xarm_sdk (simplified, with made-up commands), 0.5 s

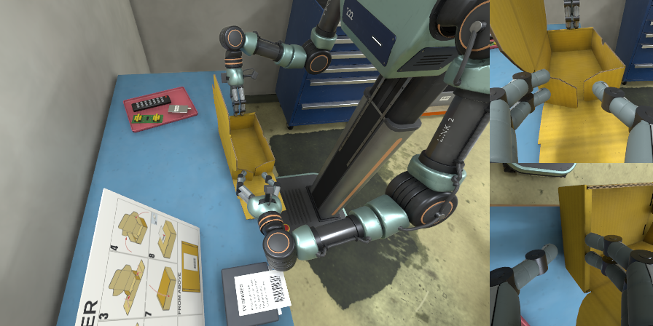R 389 -137 76, -3 44 -90, -8 89 44, 30, tips 0 -24 145, 12 23 146, -12 23 146. L 386 163 83, 2 -97 -23, -100 0 -10, 46, tips 0 32 145, 12 -31 147, -12 -31 147. Base. Camera 516 517 662, -15 -57 -81, -98 18 6
right.set_servo_cartesian([388.8, -137.4, 76.3, 154.0, 0.4, -174.9])
right.set_gripper_position(202)
right.move_thumb(0.0, -24.1, 145.1)
right.move_index(11.5, 23.0, 146.1)
right.move_middle(-11.5, 22.9, 146.3)
left.set_servo_cartesian([386.4, 163.1, 83.0, -157.3, -75.4, -112.1])
left.set_gripper_position(312)
left.move_thumb(0.0, 32.3, 145.3)
left.move_index(11.5, -31.0, 146.6)
left.move_middle(-11.5, -31.2, 146.6)
base.move(0.0, 0.0, 0.0)

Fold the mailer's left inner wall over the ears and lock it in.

right.set_servo_cartesian([387.8, -135.6, 64.2, 155.3, -0.2, -175.2])
right.set_gripper_position(210)
right.move_index(11.5, 24.0, 148.1)
right.move_middle(-11.5, 24.0, 148.3)
left.set_servo_cartesian([431.8, 152.3, 41.8, -179.4, -63.9, -84.8])
left.set_gripper_position(265)
left.move_thumb(0.0, 29.0, 145.4)
left.move_index(11.5, -27.7, 147.2)
left.move_middle(-11.5, -27.8, 147.2)
base.move(0.0, -0.1, 0.0)
